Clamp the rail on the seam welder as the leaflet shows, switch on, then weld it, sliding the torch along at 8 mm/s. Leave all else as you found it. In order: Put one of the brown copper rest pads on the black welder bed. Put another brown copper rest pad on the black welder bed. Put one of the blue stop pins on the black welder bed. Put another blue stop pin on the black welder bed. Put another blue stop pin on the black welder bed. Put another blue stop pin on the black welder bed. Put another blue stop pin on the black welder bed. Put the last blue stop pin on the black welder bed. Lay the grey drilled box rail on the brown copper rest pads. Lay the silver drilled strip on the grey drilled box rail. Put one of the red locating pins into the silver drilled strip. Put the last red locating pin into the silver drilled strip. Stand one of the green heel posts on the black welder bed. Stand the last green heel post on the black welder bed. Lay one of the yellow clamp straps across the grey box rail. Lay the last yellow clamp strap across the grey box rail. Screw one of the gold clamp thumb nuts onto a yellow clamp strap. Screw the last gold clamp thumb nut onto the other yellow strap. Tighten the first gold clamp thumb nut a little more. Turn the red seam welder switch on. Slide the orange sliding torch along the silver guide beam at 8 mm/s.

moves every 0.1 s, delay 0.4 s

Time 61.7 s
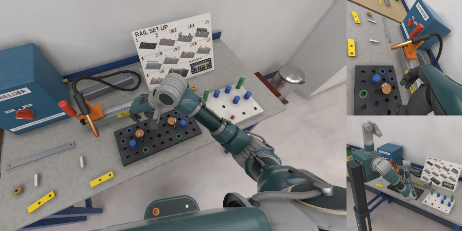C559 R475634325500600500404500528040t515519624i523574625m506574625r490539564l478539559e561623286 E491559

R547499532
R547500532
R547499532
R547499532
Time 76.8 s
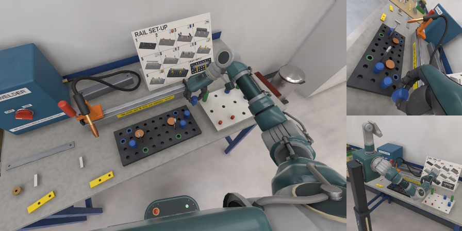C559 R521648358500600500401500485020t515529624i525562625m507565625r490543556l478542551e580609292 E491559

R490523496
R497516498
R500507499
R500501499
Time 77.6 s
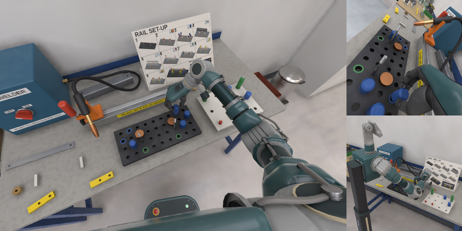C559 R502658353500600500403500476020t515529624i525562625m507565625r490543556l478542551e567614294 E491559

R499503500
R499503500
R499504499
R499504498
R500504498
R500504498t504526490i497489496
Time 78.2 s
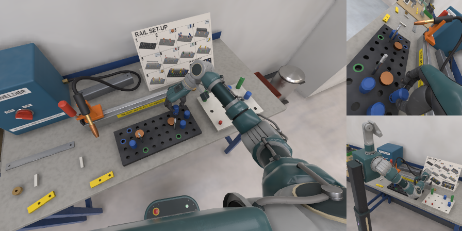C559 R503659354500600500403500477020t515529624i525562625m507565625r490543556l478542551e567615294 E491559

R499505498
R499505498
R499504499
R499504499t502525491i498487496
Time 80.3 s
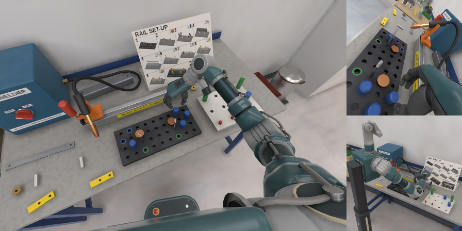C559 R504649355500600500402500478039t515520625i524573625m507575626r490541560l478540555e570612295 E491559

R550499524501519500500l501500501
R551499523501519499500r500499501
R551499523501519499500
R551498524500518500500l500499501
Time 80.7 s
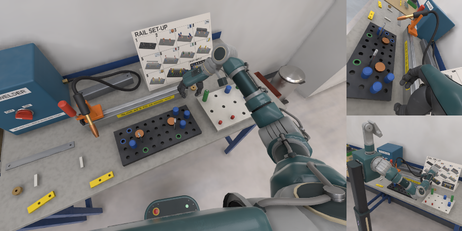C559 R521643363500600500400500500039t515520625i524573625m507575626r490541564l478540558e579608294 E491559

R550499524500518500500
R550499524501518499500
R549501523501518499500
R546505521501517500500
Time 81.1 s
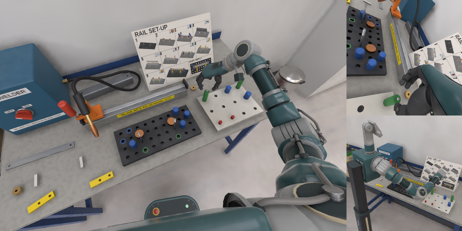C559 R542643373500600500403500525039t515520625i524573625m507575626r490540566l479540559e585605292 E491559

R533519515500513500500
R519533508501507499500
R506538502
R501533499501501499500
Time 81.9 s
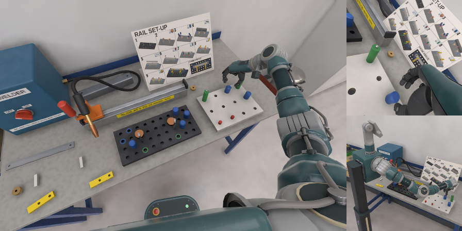C559 R572655388500600500419500559039t515520625i524573625m507575626r490540566l478539560e585601295 E491559

hold
hold
hold
R499499497t500506500i499495500m500494500
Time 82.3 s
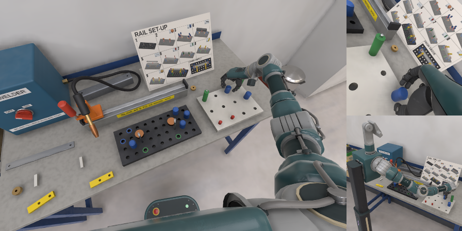C559 R572663388500600500420500560039t515520625i524573625m507575626r490540566l478539560e582602296 E491559

hold
R499499497t500506500i500495500m500494500
Rt500505500i500495500m500494500
Rt500505500i500495500m500494500
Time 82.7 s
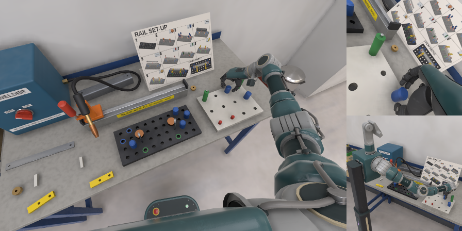C559 R572663388500600500420500560039t515520625i524573625m507574626r490540566l478539560e582602296 E491559

Rt500505500i500495500m500499500
Rt500505498i500498499m500497498
Rt501515495i499494498m499492496r500500498l501501498
Rt502524492i498490497m499487495r500500497
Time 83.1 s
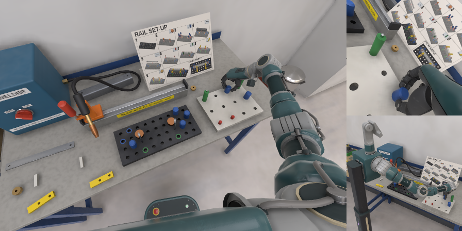C559 R572663388500600500420500560025t515527625i524566625m507567626r490540566l478539560e583603295 E491559

Rt502525491i498488496m499487495r500500497l501500497
Rr500500497l500500497
Rm500487495r500500497
Rr500500497l500500498
Rr500500497l501501498
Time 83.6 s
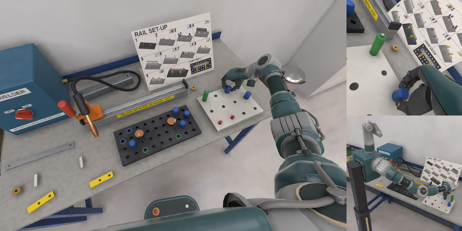C559 R572663388500600500420500560021t515529624i524565625m506565625r490540564l479540558e583603295 E491559

R499497499
R499491498r500501497l500501498
R499482498
R499471498
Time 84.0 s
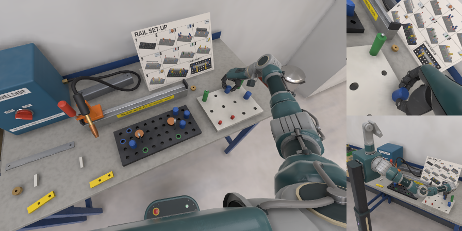C559 R572663388500600500420500560021t515529624i524565625m506565625r490540560l479540555e583603295 E491559

R498462498500500500500r499501499l500501498
R496452498
R491447496500498500500
R478454489500495500500r500502499
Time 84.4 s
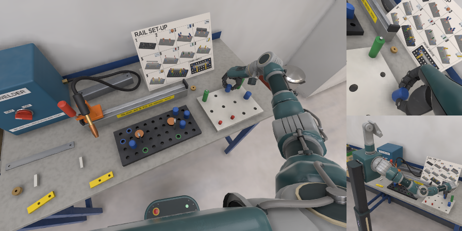C559 R572659387500600500420500559021t515530624i524565625m507565625r490541557l479541552e584602295 E491559

R462468481500492500500
R450484476499491500500
R445493475499490500500e497508495
R444499474499489500500
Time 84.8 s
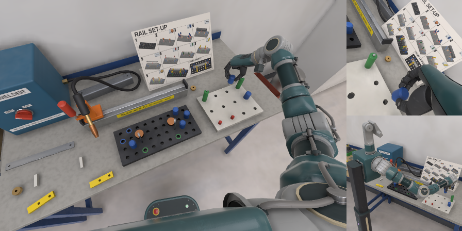C559 R570641387501600501419500558021t515530624i524565625m507565625r490541557l478542551e588599293 E491559

R445499474500489501500
R445500474500489501500
R445500474500489501500
R444499474500489500500
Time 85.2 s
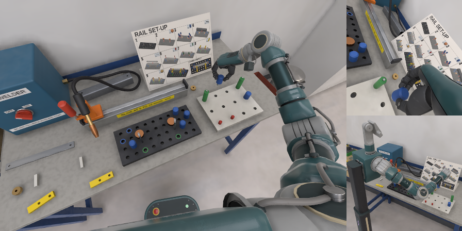C559 R551635378501600500412501547020t516530624i524565625m507565625r490543556l478542551e589601291 E491559

R445499473500489500500
R445499473500489500500
R445499474499489501500
R445499474499489501500
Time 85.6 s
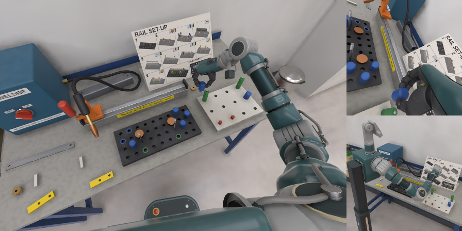C559 R529636368501600500406500533020t516530624i524565625m507565625r490543556l478542551e586606290 E491559

R445499474500489500500
R445499474500489500500
R445499474500489500500
R445500474500489500500
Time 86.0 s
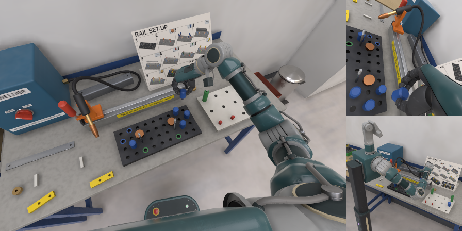C559 R508636358500600500402500519020t516530624i524565625m507565625r490543556l478542551e578610292 E491559

R444499474500489500500
R445499473500489501500
R445499474500489501500
R446500474500489500500
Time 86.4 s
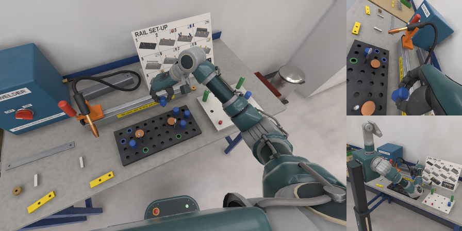C559 R486636348501600500400501503020t516530624i524565625m507565625r490543556l478542551e567613296 E491559

R447503475500490500500
R455515478500492500500
R466529483500494501500
R482540490500496501500
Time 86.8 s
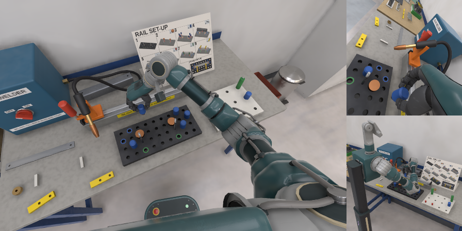C559 R465636338500600500401500488020t516530624i524565625m507565625r490543556l478542551e553614299 E491559

R494543496
R500537499
R500527498
R500514498501500500500
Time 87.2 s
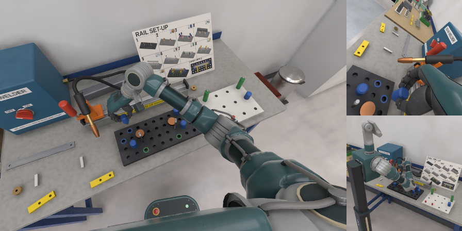C559 R449644330501600500403500477020t516530624i524565625m507565625r490543556l478542551e540615300 E491559

R500505499
hold
hold
hold
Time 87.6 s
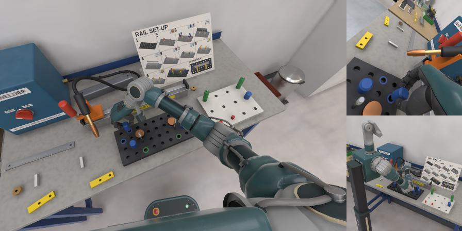C559 R448657330500600500403500476020t516530624i524565625m507565625r490543556l478542550e539619296 E491559

R499499499
R500501498
R501504498
R501505498
R500505498
R499505498
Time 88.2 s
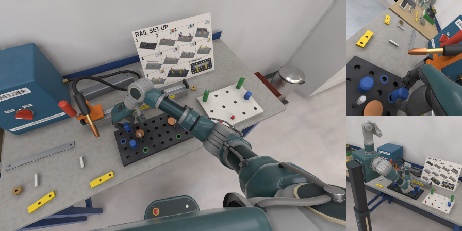C559 R448658330500600500403500476020t516530624i524565625m507565625r490543556l478542551e539619295 E491559

R499505498
R500505499
R500505499
R500506499
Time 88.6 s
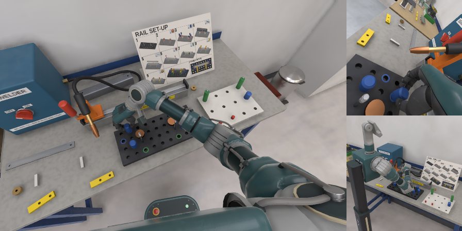C559 R448660330500600500403500476020t516530624i524565625m507565625r490543556l478542551e539620295 E491559

R499504498
hold
Rt501524491i498488496
hold
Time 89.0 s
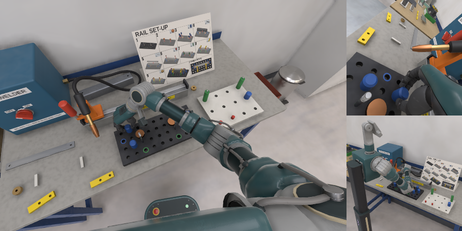C559 R448663330500600500403500477020t516530624i524565625m507565625r490543556l478542550e539620294 E491559

hold
Rt500512497i499494499m500493498
Rt501500500i501500500m500499500
R500499499t500499500i500501500m500501500
R500497499t500499500i500502500m500502500
R500492499t500499500i499502500m500502500
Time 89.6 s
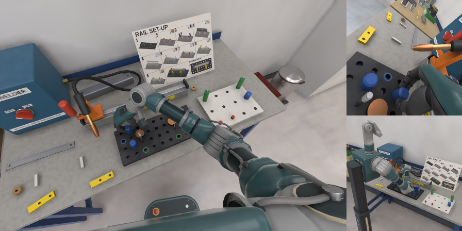C559 R448663330500600500403500477021t515529624i524565625m507565625r490543556l478542551e539620294 E491559

R499484499t500498500i500503500m500502500
R499472500t500493500i500507500m500507500r500499504l500499503
R503462501500501500500i500506500
R518464506500503500500m500504499r500498506l501498506
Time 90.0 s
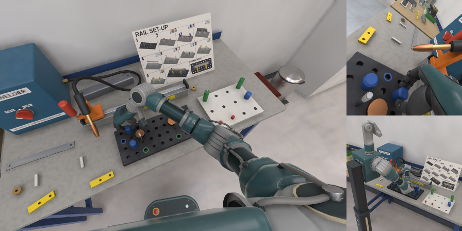C559 R449663330500600500403500476025t515527624i524567625m507568626r490543556l478542551e539620294 E491559

R535474510500506500500r500500504l500499503
R549487514499508500500r500501503
R554494516499509500500r500500502l500500502
R556499517500510499500e539500489
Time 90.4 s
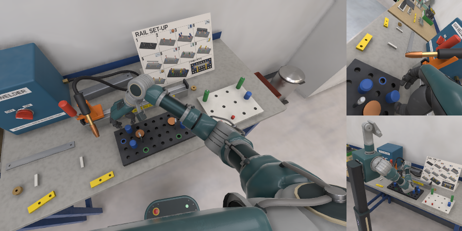C559 R449651330500600501403500477038t515521624i524573625m507574626r490542560l478541553e540618296 E491559

R554499517500510499500r500499501
R554500517500509499500r500499501l501500501
R554500517500509500500r500499501
R555500517500509500500r500500501l500500501
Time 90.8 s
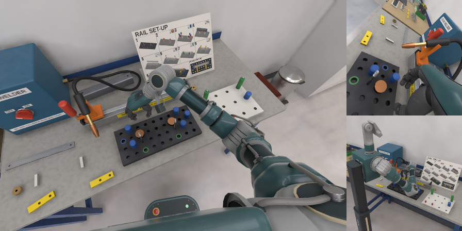C559 R469646336500600500401500488039t515520624i524574625m507574625r490542564l478540557e554617296 E491559

R554499517500509500500r500500501
R554499517500509499500l500499501
R554499517500509499500
R554499517500510499500
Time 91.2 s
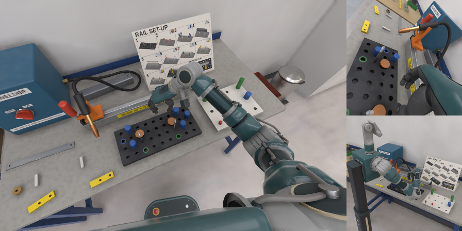C559 R490646343500600500400500501039t515520624i524574625m507574625r490540565l479540558e569616291 E491559

R555499517500510500500
R555500517500509500500
R554499517501509500500
R554499517501509499500
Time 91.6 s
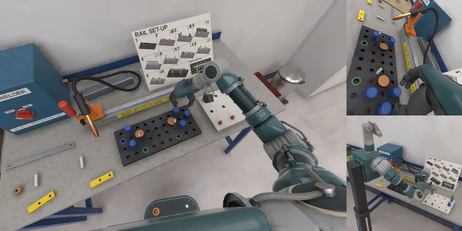C559 R512646351500600500401500514039t515520624i524574625m507574625r490540566l478539560e582613286 E491559

R554498517500510499500
R555498517500510499500
R554499516500509500500
R554499516500509500500
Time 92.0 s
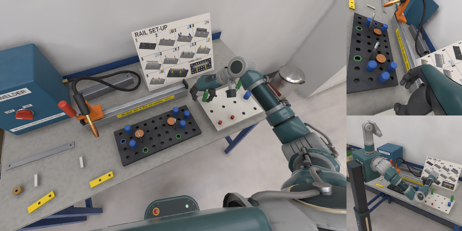C559 R534646358500600500404500527039t515520624i524574625m507574625r490540566l478539560e591608282 E491559

R554499517500509500500
R554499517501510499500
R555498517501510499500
R554498516500509499500
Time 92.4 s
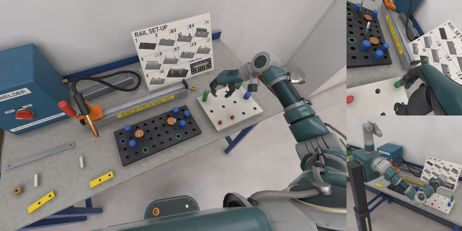C559 R556646365500600500408500539039t515520624i524574625m507574625r490540566l478539560e597603280 E491559

R552500516500509500500
R543512513500507499500
R531524509501506499500
R515531504
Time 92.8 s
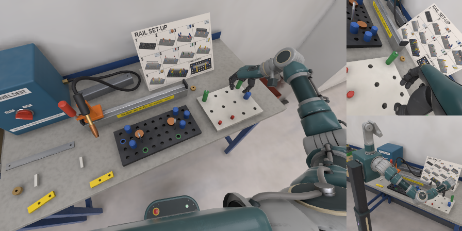C559 R578646373500600500414500551039t515520624i524574625m507574625r490540566l478539560e599599281 E491559

R505531500
R499527498
R498521498
R498511498
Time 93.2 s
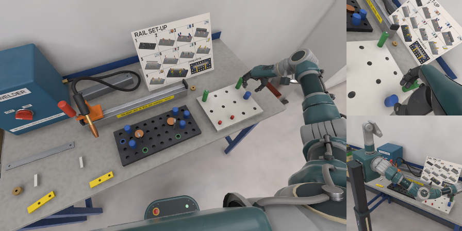C559 R594652378500600500419500559039t515520624i524574625m507574625r490540566l478539560e597596287 E491559

R499503498
hold
hold
hold
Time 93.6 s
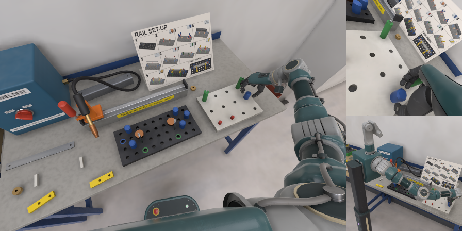C559 R595663378500600500419500559039t515520624i524574625m507574625r490540566l478539560e593599290 E491559

R499500498t500505500i500495500m500496500
R499501498
R499501498t500505500i500495500m500496500
Rt500504500i500495500m500496500
Rt500504500i500495500m500496500
Rt499504500i500495500m500496500
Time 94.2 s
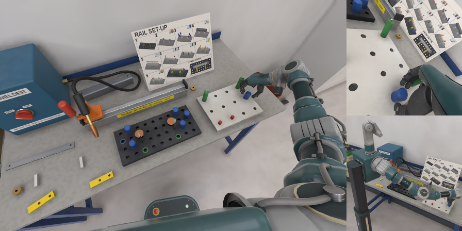C559 R595663378500600500419500559037t515521624i524573625m507573625r490540566l478539560e593599290 E491559

Rt499500500i500499500m500496500
Rm500496501
Rt500507498i499496499m500498499
Rt502518495i499491497m499495497r500500498l501501498
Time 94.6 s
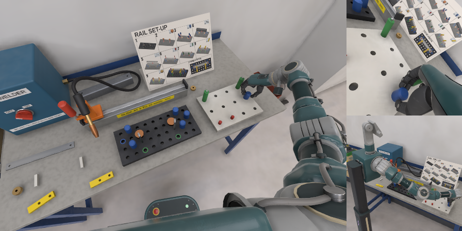C559 R595664378500600500419500559025t516527625i524566626m507568625r490540566l478539560e592599290 E491559

Rt502520494i499490497m499493496r500500497
Rr500500497l501500497
Rr500500497l500500497
Rt502519494i498490497r500500497
Rr500500497l500500498
Rr500500497l501501498
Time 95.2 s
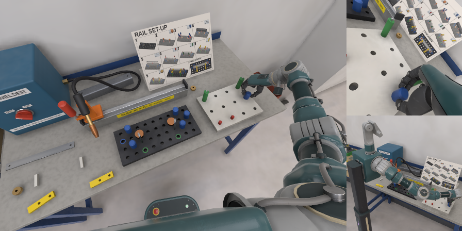C559 R595664378500600500419500559021t515528624i524564625m506565625r490540564l479540558e592599290 E491559

hold
R498498498i499489497m500492497r500501497l500501498
Rt502520494
Rl500501498
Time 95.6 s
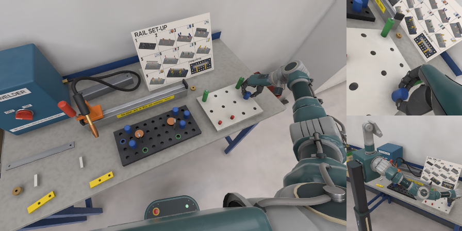C559 R595664378500600500419500559021t515529624i524564625m506565625r490540560l479540555e592599290 E491559

Rr499501499l500501499
hold
R498497498
R498490498t502517495i498490497m500493498r500502499
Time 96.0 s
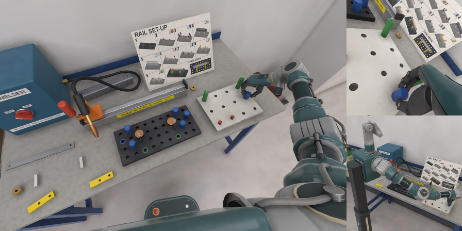C559 R595664378500600500419500559021t515529624i525564625m506565625r490541557l479541552e592599290 E491559

R499482498
R499471498t502518494i497489496m500493497
R497464497t502517495i498490497
R487459494500498500500t502520494i498488497m500492497
R475461489500495500500t502522493i498487496m500491497
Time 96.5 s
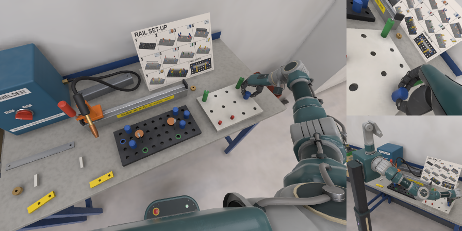C559 R595663378501600500419500559021t515529624i525564625m506565625r490542556l478542551e593599289 E491559

R459474483500492500500t503524491i497486495m500490496
R449488479500490500500
R444498477499489501500
R444500477499489501500
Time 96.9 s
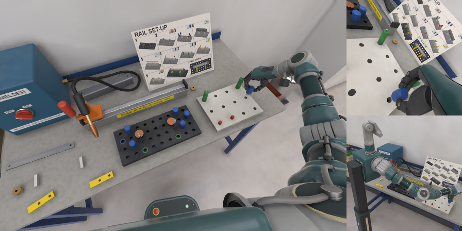C559 R593650377501600500419500559021t515529624i524565626m506565625r490543556l478542551e597597286 E491559

R443500477500489501500e498509494
R443500477500489500500
R443499476500489500500
R443499477500489500500
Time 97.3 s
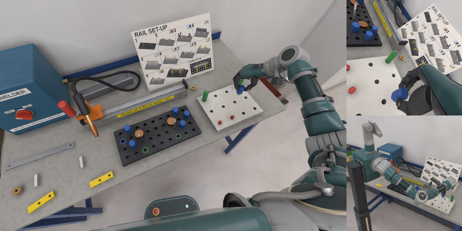C559 R575644370501600500412501548020t515530624i524565625m506565625r490543556l478542551e600599280 E491559

R444499477500489501500
R444500477499489501500
R444499476500489501500
R443499476500489500500
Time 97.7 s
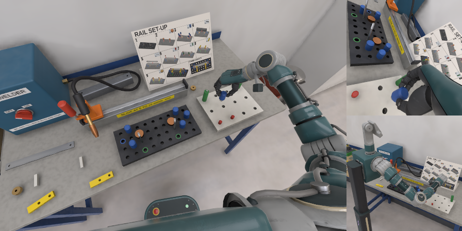C559 R553644361501600500406501534020t515530624i524565625m506565625r490543556l478542551e598603278 E491559

R443499477500489500500
R444499477500489500500
R444499477500490500500
R444499476500490500500
